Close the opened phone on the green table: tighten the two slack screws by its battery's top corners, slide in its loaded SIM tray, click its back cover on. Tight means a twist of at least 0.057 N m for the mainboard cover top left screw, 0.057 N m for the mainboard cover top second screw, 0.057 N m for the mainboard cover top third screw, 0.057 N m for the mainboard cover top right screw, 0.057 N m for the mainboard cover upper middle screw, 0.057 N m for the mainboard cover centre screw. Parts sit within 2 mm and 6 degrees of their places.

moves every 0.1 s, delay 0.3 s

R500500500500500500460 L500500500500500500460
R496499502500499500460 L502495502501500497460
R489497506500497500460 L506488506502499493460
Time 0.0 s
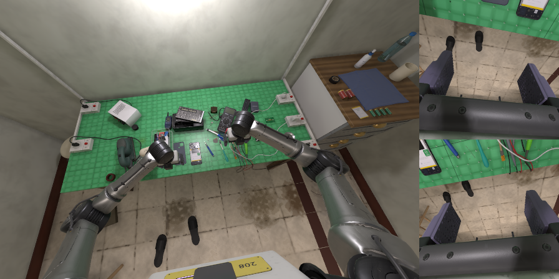C566 R532667318500600500599500515094e602626276 L452679293500600500599500515094e396638234

R477494512500493500500 L511476512503497487500
R465491517500489500500 L518464518504496481500
R457489521500487500500 L522455521506496476460
R454488523500487500500 L524451523507496474460
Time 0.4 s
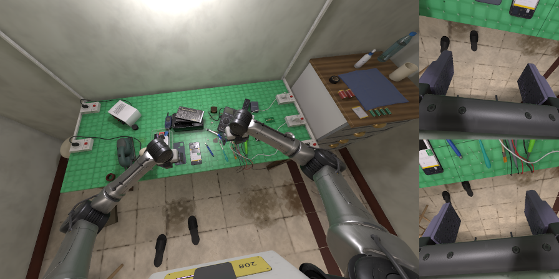C566 R529666320500600500598500518094e600626277 L454675295507600502598492516091e396638234

R454488522500487500460 L525450523507496473460
R456488522500487500460 L525449524507495472500
R464490518500489500460 L524449524506495473500
R475493512500492500468 L522451522506496475500
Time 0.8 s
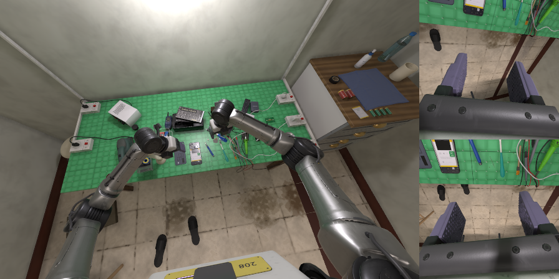C566 R510661329500600499593500537074e583624287 L464655304542590512588457520055e397638236

R487497506 L518461518505497479500
L513474512504497485500
L507486506502498492500
L503494502
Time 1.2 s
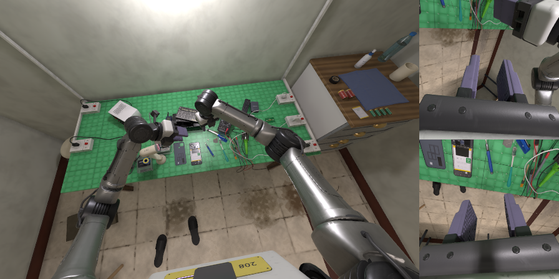C566 R496657336501600499587500550038e566618293 L474634314571566523564425519028e403640240

R500500500 L501498501500500499500
R500500500500499500500
R500500500
hold
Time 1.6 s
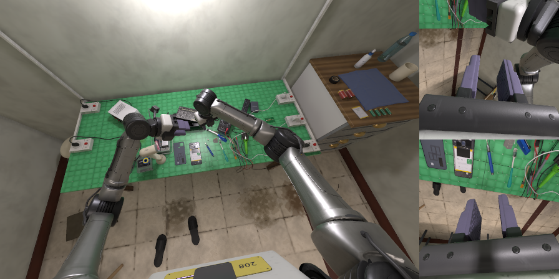C566 R496657336501600499587500550028e565618293 L476628317577558526555418518028e407641241

hold
R500501500 L500501500
R500505500e501503501 L500505500e500505499
R500510500e501508501 L500510500e500510500
R500514500e501514500 L500514500e500515500
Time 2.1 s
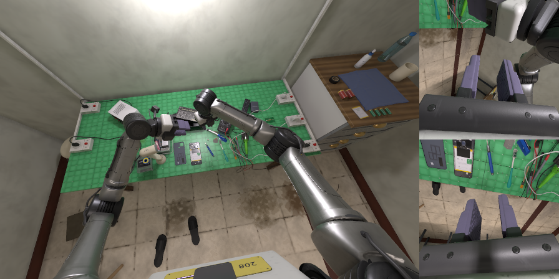C566 R496657336501600499586500551028e565618293 L476628317578558526555418518028e407641241

R500517500e501518500 L500517500e500518500
R500521500e501521500 L500521500e500521499
R500525500e500523499 L500525500e500522498
R500526500e500523499 L500526500e500522497
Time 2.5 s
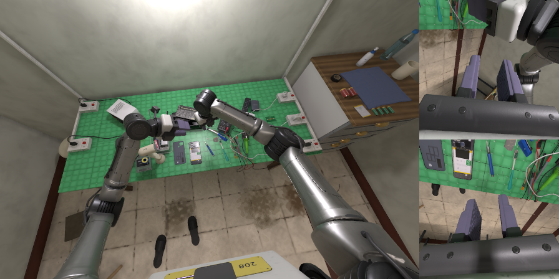C566 R496658336501600499586500551028e565616294 L476628317578558526555418518028e407640241

R500522500e500521499 L500522500e500521499
R500520500e501520500 L500520500e500520500
R500520500e501520500 L500520500e499520500
R500521500e500521500 L500521500e499521499
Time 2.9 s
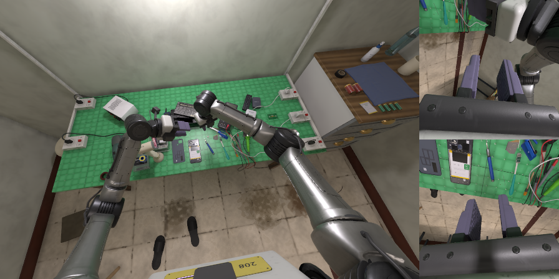C566 R496659336501600499586500551028e565617293 L476630316578558526554418519028e407640241

R500519500e500521500 L500519500e500520500
R500520500e500521500 L500520500e500520500
R500520500e501520500 L500520500e500521500
R500521500e501521500 L500521500e500521500
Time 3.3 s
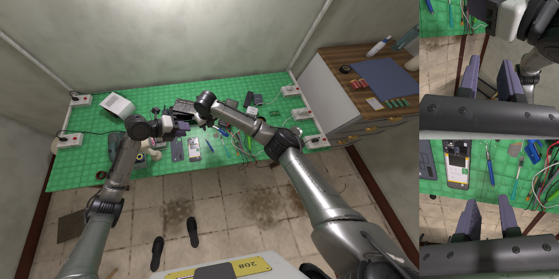C566 R496659336501600499586500551028e565617293 L476630316578558526554418518028e407640240

R500520500e500521500 L500520500e500521500
R500521500e500521500 L500520500e500521500
R500521500e500521500 L500521500e500521499
R500520500e500520500 L500520500e500520500
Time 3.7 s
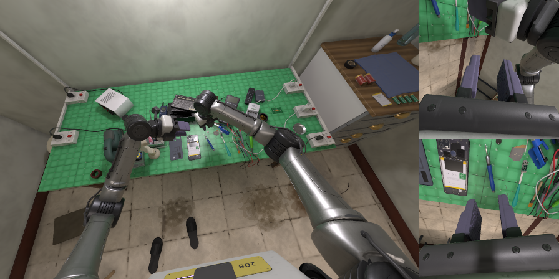C566 R496659336501600499586500551028e565617293 L476630316578558526555418519028e407640241

R500520500e500520500 L500520500e500520500
R500520500e500520500 L500520500e500520500
R500520500e500520500 L500520500e500520500
R500519500e501520500 L500520500e500520500
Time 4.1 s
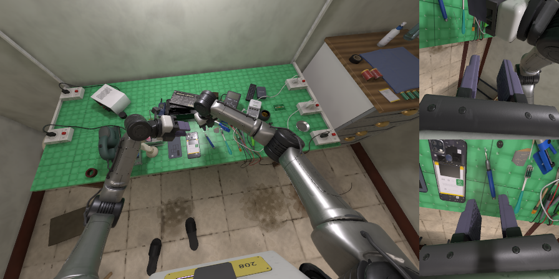C566 R496659336501600499586500551028e565617293 L476630316578558526555418519028e407640240

R500520500e500520500 L500520500e500520500
R500520500e500520500 L500520500e500520500
R500520500e500520500 L500520500e500520500
R500519500e500520500 L500519500e500520500
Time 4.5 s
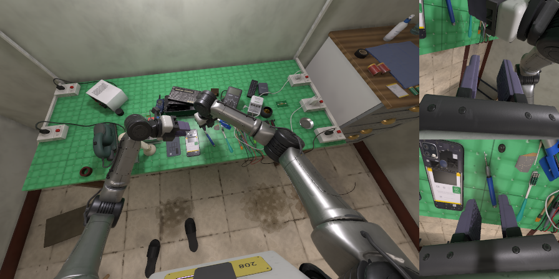C566 R496659336501600499586500551028e565617293 L476630316578558526555418519028e407640240

R500518500e501520500 L500518500e500520501
R500516500e501519501 L500516501e499519502
R500512500e501516501 L500512500e499516502
R500507500e501509501 L500507500e500510501
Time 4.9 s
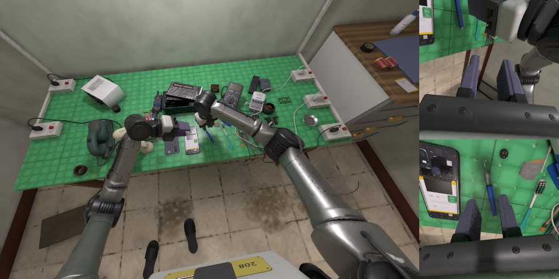C566 R496659336501600499586500551028e565617293 L476630316578558526555418519028e407640240

hold
R500501501
hold
hold
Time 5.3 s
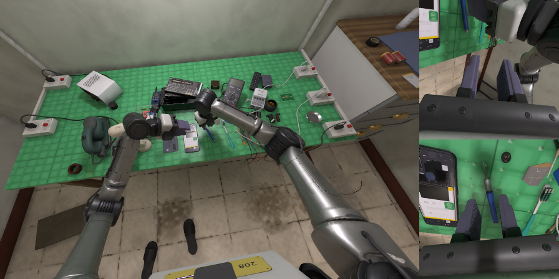C566 R496657336501600499586500551028e565617294 L476628316578558526555418518028e407641241

R500501499
R500505499
R500510500
R500516500
R500519499500501500500
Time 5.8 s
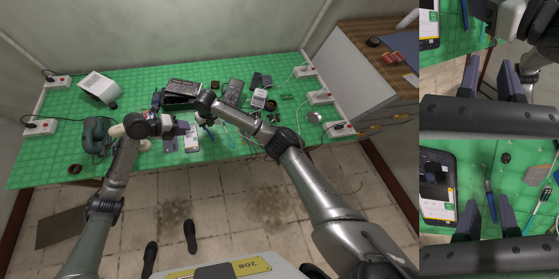C566 R496657336501600499586500551028e565617294 L476628317578558526555418518028e407641241

R500518499
R500514500
R500510500
R500506500
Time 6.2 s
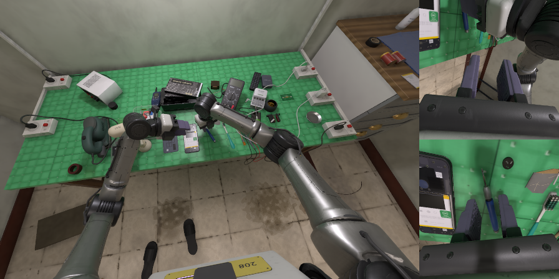C566 R496663336501600499586500550028e564619292 L476628317578558526555418518028e407641241

R500503500
hold
hold
R500500500500500500497
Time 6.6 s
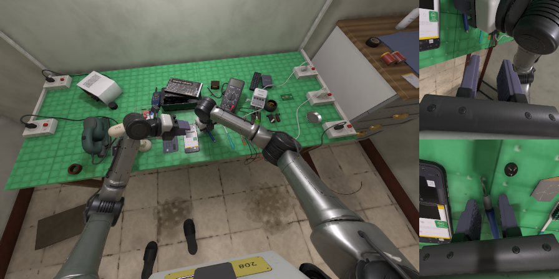C566 R496668336501600499587500550028e564621291 L476628317578558526555418518028e407641241

hold
hold
R500500500500500500497
hold
R500500500500500500497
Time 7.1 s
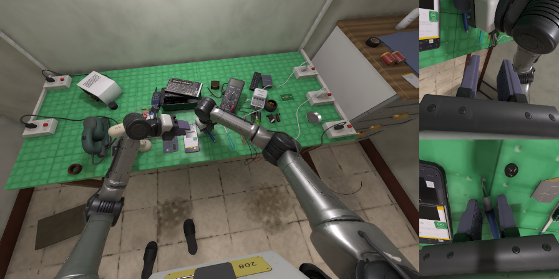C566 R496668336501600499587500550025e564621291 L476628317578558526555418518028e407641241

hold
R500500500500500500497
hold
R500500500500500500497
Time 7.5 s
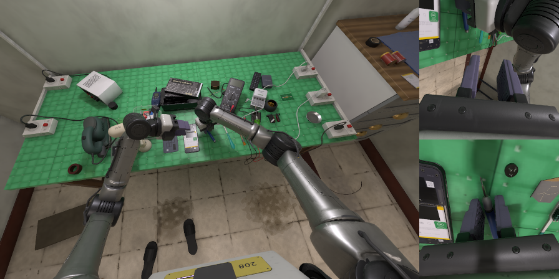C566 R496668336501600499587500550019e564621291 L476628317578558526555418518028e407641241

hold
R500500500500500500497
hold
hold
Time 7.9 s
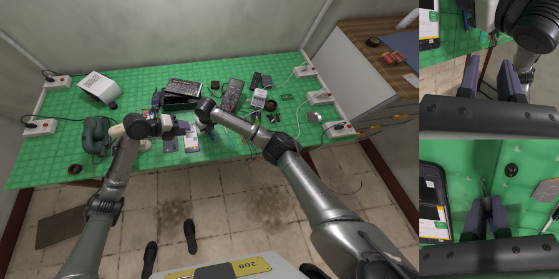C566 R496668336501600499587500550013e564621291 L476628317578558526555418518028e407641241

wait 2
R500497500
R500492500
R500485500500502501500 L500501500501500500500
R500481498498506501500
R500481495494516502500
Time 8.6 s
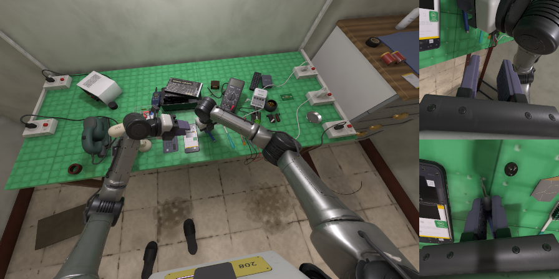C566 R496667336501600499587500550012e564621291 L476628317578558526555418519028e407641241

R500482492490526504500
R499483489487535505500
R499485487484541506500
R499485487483544506500e507512491
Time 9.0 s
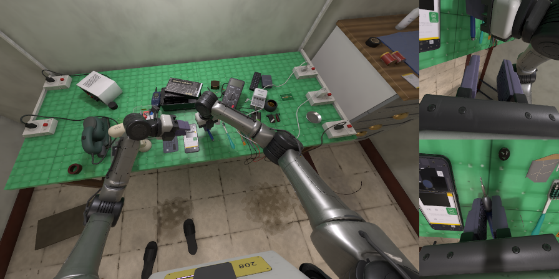C566 R496659334497600493594505534012e565620292 L476628316578557526555418518028e407641241

R499485487483545506500e515508493
R499485488483545506500e516511490 L500500500
R499485489483544506500
R498485489484543506500
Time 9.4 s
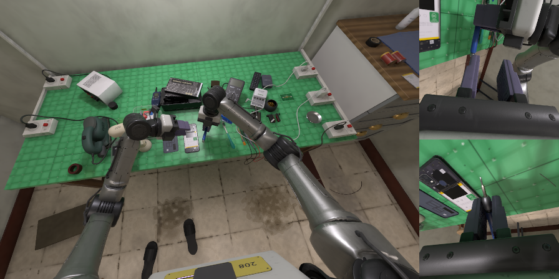C566 R496652329479595477595514471012e566625289 L476628316578557526555418518028e407641241

R499487491485539506500
R500491494489529504500
R500494496493519502500
R499496499496510502500
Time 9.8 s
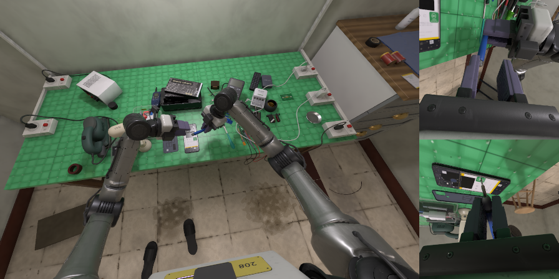C566 R495646324454586477555507417012e572631283 L476628316578557526555418518028e407641241

hold
hold
R500500499500500500500
hold
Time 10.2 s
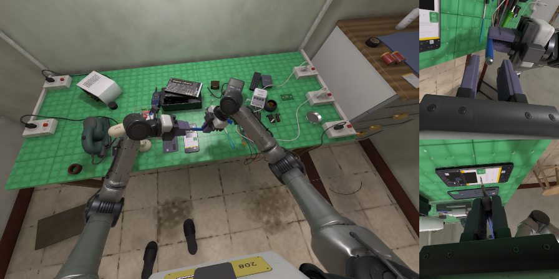C566 R495643323446582482532500405012e573636278 L476628316578557526555418518028e407641241

R500500500
hold
L503502501500500499500
L507505502
L514509504500500499500
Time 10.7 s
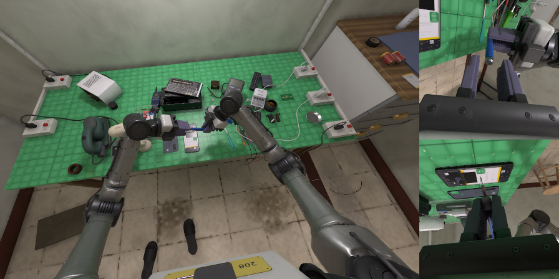C566 R495643323446582482532500405012e573636277 L476628316578557526555418518028e407641241

L520513506500500499500
L523516507
L523516508500500499500
L518513506
